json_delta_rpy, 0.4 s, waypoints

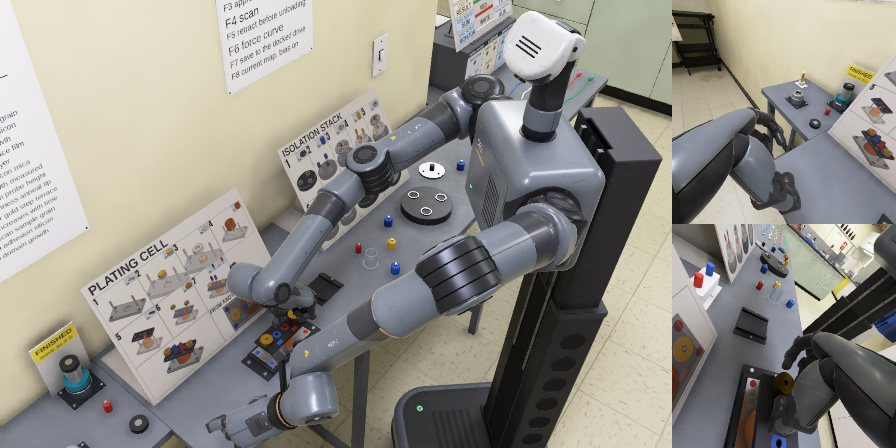R 522 27 59, -1 0 -100, -91 -42 0, 22, tips 17 20 107, 26 73 109, 6 43 74, -13 40 67. L 636 309 129, 24 -60 -77, -86 -49 12, 23, tips 17 -19 108, 26 -73 109, 6 -44 75, -13 -41 67. Base. Camera 505 948 1167, -6 -74 -67, -100 8 0

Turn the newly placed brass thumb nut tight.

{"right": {"position": {"x": 0.5, "y": 1.1, "z": -0.1}, "rotation": {"roll": -0.2, "pitch": 0.0, "yaw": -0.2}, "grip": 0.19, "thumb": {"thumb_x": 0.0, "thumb_y": 4.0, "thumb_z": 0.0}, "index": {"index_x": -1.0, "index_y": -4.0, "index_z": 0.0}, "middle": {"middle_x": 0.0, "middle_y": 0.0, "middle_z": 0.1}, "ring": {"ring_x": -0.2, "ring_y": 0.0, "ring_z": 0.1}}, "left": {"position": {"x": 0.2, "y": 0.3, "z": -0.1}, "thumb": {"thumb_x": 0.1, "thumb_y": 0.0, "thumb_z": 0.0}, "index": {"index_x": 0.2, "index_y": 0.0, "index_z": 0.0}, "middle": {"middle_x": 0.0, "middle_y": -0.6, "middle_z": -0.3}, "ring": {"ring_x": 0.0, "ring_y": 0.0, "ring_z": 0.1}}}
